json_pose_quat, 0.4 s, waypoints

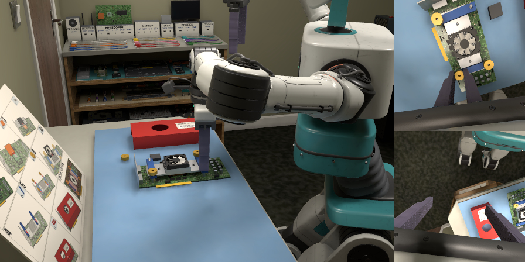R 338 -155 1126, 0 0 -100, 0 100 0, 128. L 349 210 907, 0 0 -100, 28 -96 0, 20. Base. Camera 137 1061 1393, 24 -88 -41, -97 -26 0
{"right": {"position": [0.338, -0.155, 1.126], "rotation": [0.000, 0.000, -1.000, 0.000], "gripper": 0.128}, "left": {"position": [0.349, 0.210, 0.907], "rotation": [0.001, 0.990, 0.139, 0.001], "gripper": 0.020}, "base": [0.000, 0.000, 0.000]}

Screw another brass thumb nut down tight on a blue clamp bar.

{"right": {"position": [0.339, -0.155, 1.126]}, "left": {"position": [0.349, 0.210, 0.904], "rotation": [0.001, 0.950, -0.311, 0.001], "gripper": 0.012}}
